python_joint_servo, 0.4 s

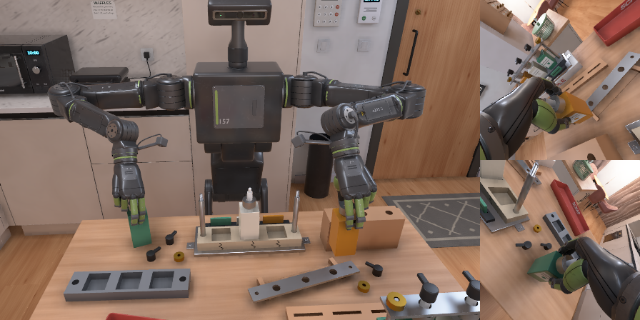R joints 91 83 -97 135 -121 59 -143, 391 -289 95, 2 -13 -99, 93 36 -3, 44, tips 15 17 124, 24 75 125, 6 75 125, -10 43 56, -22 41 51. L joints 99 52 -93 111 61 -80 60, 523 236 173, -1 15 -99, -100 -3 0, 44, tips 15 -17 124, 24 -75 125, 6 -76 125, -10 -42 56, -22 -42 51. Torso joints 465. Base. Camera 1160 -41 664, -88 4 -47, 4 100 0
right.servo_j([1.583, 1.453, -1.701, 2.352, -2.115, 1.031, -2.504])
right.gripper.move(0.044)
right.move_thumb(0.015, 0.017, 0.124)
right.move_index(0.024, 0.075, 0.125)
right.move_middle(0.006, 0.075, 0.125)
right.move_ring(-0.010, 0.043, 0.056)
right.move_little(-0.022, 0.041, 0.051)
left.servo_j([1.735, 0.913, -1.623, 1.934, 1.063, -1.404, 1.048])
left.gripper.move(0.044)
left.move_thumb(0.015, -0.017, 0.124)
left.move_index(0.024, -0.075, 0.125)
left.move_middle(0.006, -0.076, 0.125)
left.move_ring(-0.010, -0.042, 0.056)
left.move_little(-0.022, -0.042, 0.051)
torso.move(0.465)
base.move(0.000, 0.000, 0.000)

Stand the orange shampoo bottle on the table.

right.servo_j([1.583, 1.451, -1.701, 2.349, -2.110, 1.034, -2.506])
right.gripper.move(0.029)
right.move_thumb(0.018, 0.040, 0.119)
right.move_index(0.023, 0.063, 0.123)
right.move_middle(0.006, 0.066, 0.124)
right.move_little(-0.021, 0.041, 0.051)
left.servo_j([1.726, 1.169, -1.657, 1.926, 1.090, -1.241, 0.821])
left.gripper.move(0.029)
left.move_thumb(0.017, -0.038, 0.119)
left.move_index(0.022, -0.064, 0.123)
left.move_middle(0.006, -0.065, 0.123)
left.move_ring(-0.011, -0.042, 0.057)
torso.move(0.464)
